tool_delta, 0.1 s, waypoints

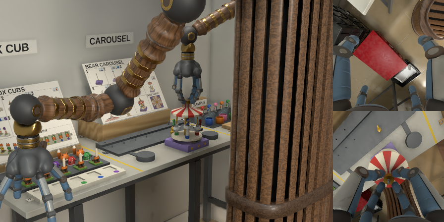R 94 468 1994, 1 100 0, 80 0 -61, 33, tips 0 -27 179, 26 0 179, 0 26 179, -27 0 178. L -372 587 1178, 0 100 0, 76 0 65, 195, tips 0 110 179, 110 0 179, 0 -110 179, -110 0 179. Base. Camera 1487, 0 25 97, 100 0 0

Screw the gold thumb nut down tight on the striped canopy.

R499501500500500500488t500507500i492500500m500493500r507500500 L500500500 B500500500
